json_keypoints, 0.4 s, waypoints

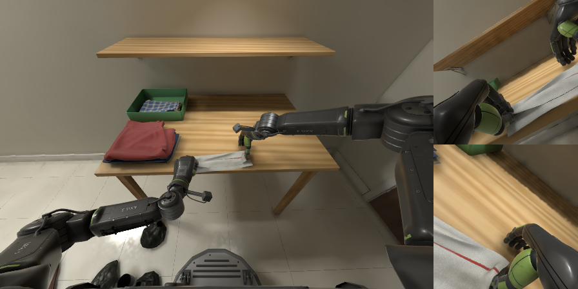R 559 -126 31, -13 10 -99, 98 14 -12, 68, tips 15 5 125, 21 88 126, 4 88 126, -13 88 121, -28 90 109. L 474 91 26, 63 -15 -76, -77 -2 -64, 0, tips 16 -37 124, 21 -49 125, 4 -46 124, -13 -47 122, -28 -49 109. Base. Head 0 46. Camera 103 0 534, 70 0 -72, 0 -100 0
{"right": {"points": [574.5, -137.9, 149.9, 515.6, -132.0, 36.6, 602.2, -120.0, 26.4], "thumb": [15.0, 4.9, 124.7], "index": [21.0, 88.2, 125.7], "middle": [4.1, 87.9, 125.7], "ring": [-12.8, 88.0, 121.5], "little": [-28.0, 90.4, 108.8]}, "left": {"points": [397.5, 108.2, 116.8, 466.0, 90.6, 19.3, 481.4, 91.1, 32.1], "thumb": [15.9, -37.4, 124.1], "index": [21.2, -49.4, 125.3], "middle": [4.1, -45.7, 124.4], "ring": [-12.7, -47.3, 122.1], "little": [-28.1, -49.1, 109.3]}, "base": [0.0, 0.0, 0.000], "head": [-0.001, 0.800]}

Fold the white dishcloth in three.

{"right": {"points": [572.7, -137.1, 151.9, 510.1, -133.2, 40.5, 596.4, -121.1, 27.3], "thumb": [15.1, 5.0, 124.7], "index": [20.9, 88.0, 125.7], "middle": [4.0, 88.3, 125.7], "ring": [-12.7, 88.2, 121.4], "little": [-27.9, 90.9, 109.1]}, "left": {"points": [397.8, 108.7, 117.1, 466.2, 91.0, 19.6, 481.8, 91.5, 32.6], "thumb": [18.7, -65.3, 111.3], "index": [19.4, -31.6, 117.4], "middle": [4.7, -39.5, 120.9], "ring": [-12.7, -47.2, 122.1], "little": [-28.0, -49.1, 109.3]}, "base": [-0.3, 0.0, 0.000]}
